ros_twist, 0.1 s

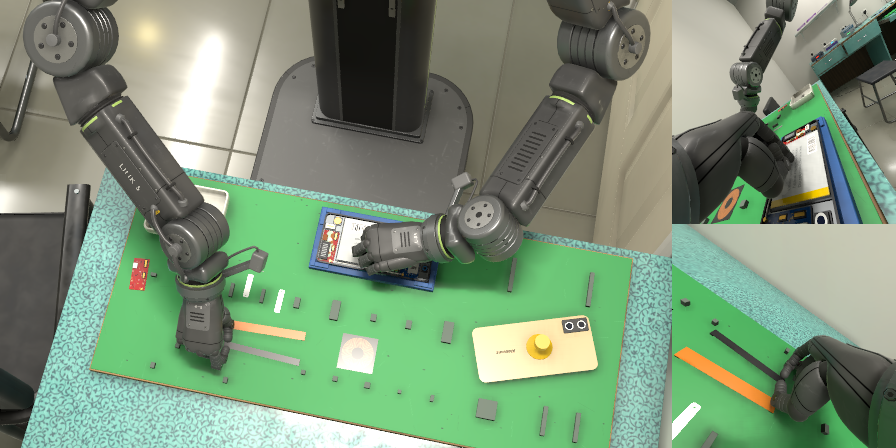R 591 -62 10, 1 18 -98, 100 1 1, 0, tips 15 30 91, 16 47 92, 6 38 53, -9 36 47, -19 35 43. L 419 104 38, 2 -39 -92, -29 88 -38, 0, tips 17 -37 67, 15 -40 104, 5 -36 63, -8 -34 55, -19 -33 50. Base. Camera 871 203 1462, -32 -10 -94, -22 98 -3

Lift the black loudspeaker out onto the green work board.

right_twist: {linear: {x: 0.000, y: 0.000, z: 0.000}, angular: {x: 0.00, y: 0.00, z: 0.00}}
right_gripper: {position: 0.000}
right_thumb: {thumb_x: -0.020, thumb_y: -0.070, thumb_z: 0.040}
right_index: {index_x: -0.010, index_y: 0.060, index_z: 0.040}
right_middle: {middle_x: 0.000, middle_y: 0.000, middle_z: 0.000}
right_ring: {ring_x: 0.000, ring_y: 0.000, ring_z: 0.000}
right_little: {little_x: 0.000, little_y: 0.000, little_z: 0.000}
left_twist: {linear: {x: 0.000, y: 0.000, z: 0.000}, angular: {x: 0.00, y: 0.00, z: 0.00}}
left_gripper: {position: 0.000}
left_thumb: {thumb_x: 0.000, thumb_y: 0.000, thumb_z: 0.000}
left_index: {index_x: -0.007, index_y: -0.015, index_z: 0.003}
left_middle: {middle_x: 0.000, middle_y: 0.000, middle_z: 0.000}
left_ring: {ring_x: 0.000, ring_y: 0.000, ring_z: 0.000}
left_little: {little_x: 0.000, little_y: 0.000, little_z: 0.000}
cmd_vel: {linear: {x: 0.000, y: 0.000}, angular: {z: 0.00}}
